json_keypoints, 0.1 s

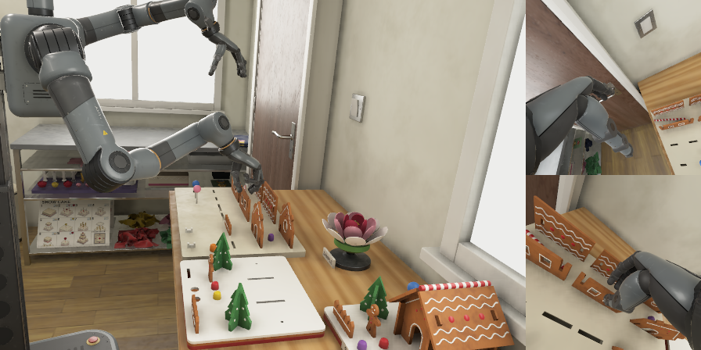R 575 -222 99, 0 1 -100, 97 -25 0, 19, tips 17 29 123, 25 64 124, 6 64 124, -13 40 67. L 606 36 428, 0 0 -100, -100 0 0, 96, tips 17 13 122, 29 -106 123, 6 -107 125, -18 -107 121. Base. Camera 28 -1312 513, 46 84 -29, 88 -46 8
{"right": {"points": [574.6, -223.0, 219.0, 556.0, -217.5, 99.0, 593.6, -227.2, 99.0], "thumb": [17.3, 29.0, 123.3], "index": [25.1, 64.3, 124.5], "middle": [5.6, 64.4, 124.2], "ring": [-13.1, 40.1, 66.6]}, "left": {"points": [605.8, 36.0, 548.4, 547.7, 36.0, 428.5, 663.7, 36.0, 428.4], "thumb": [16.9, 12.6, 122.0], "index": [29.1, -106.0, 123.5], "middle": [5.6, -106.9, 124.6], "ring": [-18.0, -107.0, 121.0]}, "base": [0.0, 0.0, 0.000]}

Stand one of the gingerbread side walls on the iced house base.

{"right": {"points": [574.5, -223.5, 201.9, 559.6, -218.9, 81.9, 590.1, -226.8, 81.9], "thumb": [17.2, 32.3, 123.3], "index": [25.1, 61.0, 124.4], "middle": [5.6, 61.2, 124.2], "ring": [-13.2, 40.1, 66.7]}, "left": {"points": [605.8, 35.9, 548.4, 547.8, 35.9, 428.4, 663.8, 35.9, 428.4]}}
